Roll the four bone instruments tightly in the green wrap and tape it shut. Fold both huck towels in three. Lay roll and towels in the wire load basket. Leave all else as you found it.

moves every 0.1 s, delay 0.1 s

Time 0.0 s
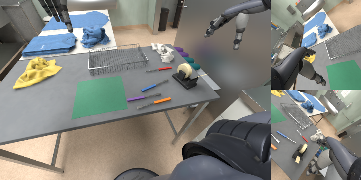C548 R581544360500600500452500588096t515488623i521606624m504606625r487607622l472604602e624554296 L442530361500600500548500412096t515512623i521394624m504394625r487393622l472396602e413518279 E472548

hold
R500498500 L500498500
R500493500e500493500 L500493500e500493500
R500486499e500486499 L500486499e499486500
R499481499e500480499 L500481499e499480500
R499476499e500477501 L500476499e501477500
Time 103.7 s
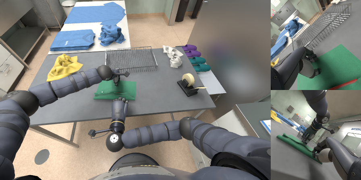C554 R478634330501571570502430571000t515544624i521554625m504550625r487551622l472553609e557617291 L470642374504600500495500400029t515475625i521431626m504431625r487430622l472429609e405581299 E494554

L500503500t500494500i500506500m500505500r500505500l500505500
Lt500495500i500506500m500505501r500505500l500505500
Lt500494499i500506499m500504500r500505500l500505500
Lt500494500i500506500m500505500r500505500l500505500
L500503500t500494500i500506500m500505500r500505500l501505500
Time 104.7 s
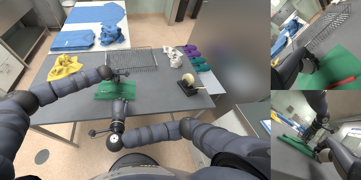C554 R478634330501571570502430571000t515544624i521554625m504550625r487551622l472553609e557617291 L471642374504600499495499400000t514462625i521448626m504447625r487446622l472445609e405581299 E494554

Lt501498499i500505499m500505500r500506500l500505500
Lt501496499i500503499m500503500l500504500
Lt501491497i500505498m500501499
Lt502486496i499506498m500501499
Lt502484495i499506497
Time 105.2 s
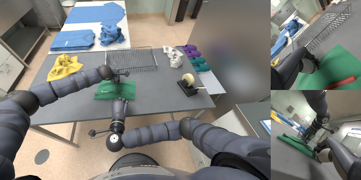C554 R478634330501571570502430571000t515544624i521554625m504550625r487551622l472553609e557617291 L471642374504600499495500400000t514462625i521451625m504451625r487453622l472451609e405581299 E494554

Li499506498m500502499
hold
Li499508497
hold
hold
hold
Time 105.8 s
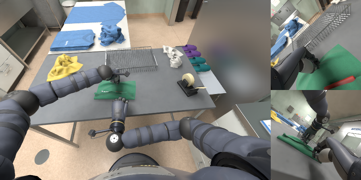C554 R478634330501571570502430571000t515544624i521554625m504550625r487551622l472553609e557617291 L471642374504600499495499400000t514461625i521449626m504450625r487453622l472451609e405581299 E494554

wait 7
R498501501 L499502499t503480493i499511496m500504498
R495502501e496505493 L499499498t503475490i499514494m501505497
R492503500e494507489 L499494497t503475490
R491504500e492506490 L499489496501500500500m501506497
R490503499501500499500 L500488495
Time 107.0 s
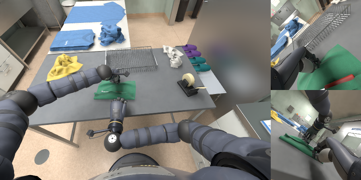C554 R475635330501571570502430571000t515544624i521554625m504550625r487551622l472553609e555619287 L470640372503600500495500400000t516459625i525449626m505450625r487453622l472451609e404580298 E494554

R491504500 L500489495t501476490
R491504500 L500489495
R491504501 L499490494
R491505500 L500491492
R492506500 L500491492
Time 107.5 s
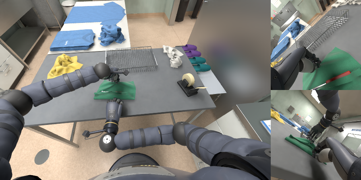C554 R470638330502571571501429571000t515544624i521554625m504550625r487551622l472553609e549620286 L470635369504600500495500400000t517459625i526449626m504450625r487453622l472451609e401579297 E494554

R494506500 L500492493
R495506501 L500493494
R497506501 L500494495
R498504501 L500495496
R499502500
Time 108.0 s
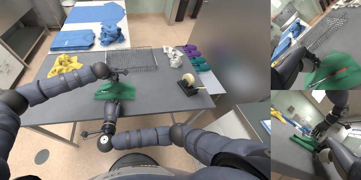C554 R467641331502571571501429571000t515544624i521554625m504550625r487551622l472553609e547620285 L470631366503600500495500400000t517459625i526449626m504450625r487453622l472451609e399577297 E494554

hold
hold
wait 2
L500498497
L500497495
L500495493
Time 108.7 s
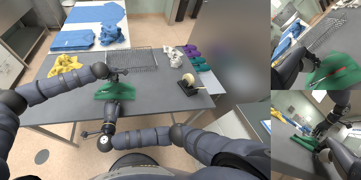C554 R467641331502571571501429571000t515544624i521554625m504550625r487551622l472553609e547620284 L470630365504600500495500400000t517459625i526449626m504450625r487453622l472451609e398577296 E494554

L499493491
L499492490
L500493490
L500493490
L500493490
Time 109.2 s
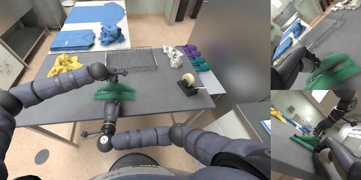C554 R467641331502571571501429571000t515544624i521554625m504550625r487551622l472553609e547620285 L470626359504600500495500400000t517459625i526449626m504450625r487453622l472451609e396576295 E494554

L499493490e495493499
R500500500 L500493491e495493499
L500492491
L500492490
L499492490
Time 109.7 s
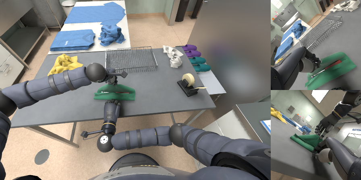C554 R467641331502571571501429571000t515544624i521554625m504550625r487551622l472553609e547620284 L469623354503600500495500400000t517459625i526449626m504450625r487453622l472451609e393574294 E494554

L499492491
L500493492
L500494492
L500495494
L500496496
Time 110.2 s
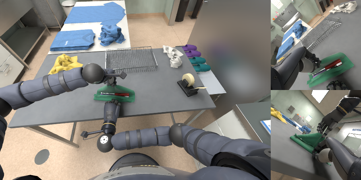C554 R467641331502571571501429571000t515544624i521554625m504550625r487551622l472553609e547620284 L469619350504600500495500400000t517459625i526449626m504450625r487453622l472451609e391573293 E494554

L500498498
hold
hold
hold
hold
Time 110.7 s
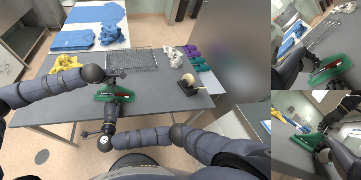C554 R467641331502571571501429571000t515544624i521554625m504550625r487551622l472553609e547620284 L469619349503600500495500400000t517459625i526449626m504450625r487453622l472451609e391573293 E494554

hold
hold
hold
L500499497
L499498493
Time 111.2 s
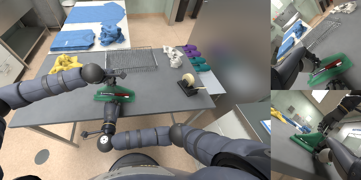C554 R467641331502571571501429571000t515544624i521554625m504550625r487551622l472553609e547620284 L469619349503600500495500400000t517459625i526449626m504450625r487453622l472451609e391573293 E494554

L498497490
L498497488
L499497488
L499497489
L499498490498500500500
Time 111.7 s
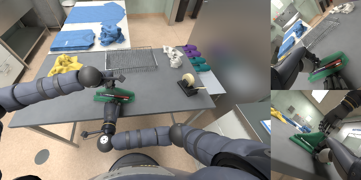C554 R467641331502571571501429571000t515544624i521554625m504550625r487551622l472553609e547620284 L468617343504600500495500400000t517458625i526449626m504450625r487453622l472451609e389573290 E494554

L499499491496500501500
Rt501507498i499496499r500495500l500496500 L499499492495500501500
Rt502515494i499492497m501496498 L500500493495500500500
Rt502521490i499489495m501495497 L500501494496500500500
Rt502520491 L499501494496500500500
